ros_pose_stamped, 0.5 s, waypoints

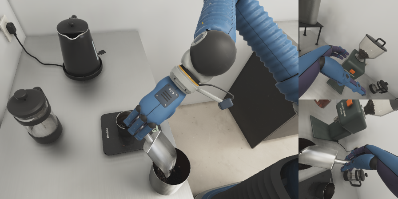R 670 -258 228, 28 -20 -94, 81 58 12, 3, tips 15 36 145, 22 59 143, 6 48 143, -10 50 138. L 639 87 411, 59 -75 -30, -75 -65 15, 116, tips 15 27 139, 23 -111 142, 6 -111 142, -11 -112 137. Camera 740 -33 641, -20 -58 -79, -97 22 8
right_pose: {position: {x: 0.6702, y: -0.2578, z: 0.2276}, orientation: {x: 0.459, y: 0.872, z: -0.023, w: 0.171}}
right_gripper: {position: 0.0028}
right_thumb: {thumb_x: 0.0153, thumb_y: 0.0356, thumb_z: 0.1450}
right_index: {index_x: 0.0223, index_y: 0.0592, index_z: 0.1426}
right_middle: {middle_x: 0.0057, middle_y: 0.0477, middle_z: 0.1425}
right_ring: {ring_x: -0.0104, ring_y: 0.0504, ring_z: 0.1383}
left_pose: {position: {x: 0.6394, y: 0.0872, z: 0.4114}, orientation: {x: 0.751, y: -0.294, z: 0.512, w: 0.297}}
left_gripper: {position: 0.1162}
left_thumb: {thumb_x: 0.0151, thumb_y: 0.0268, thumb_z: 0.1388}
left_index: {index_x: 0.0231, index_y: -0.1109, index_z: 0.1422}
left_middle: {middle_x: 0.0060, middle_y: -0.1108, middle_z: 0.1421}
left_ring: {ring_x: -0.0105, ring_y: -0.1115, ring_z: 0.1375}

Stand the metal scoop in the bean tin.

right_pose: {position: {x: 0.6410, y: -0.2329, z: 0.2208}, orientation: {x: 0.442, y: 0.843, z: -0.050, w: 0.301}}
right_gripper: {position: 0.0005}
right_thumb: {thumb_x: 0.0160, thumb_y: 0.0545, thumb_z: 0.1413}
right_index: {index_x: 0.0198, index_y: 0.0397, index_z: 0.1335}
right_middle: {middle_x: 0.0052, middle_y: 0.0436, middle_z: 0.1403}
right_ring: {ring_x: -0.0102, ring_y: 0.0467, ring_z: 0.1374}
left_pose: {position: {x: 0.6392, y: 0.0875, z: 0.4115}, orientation: {x: 0.750, y: -0.294, z: 0.512, w: 0.297}}
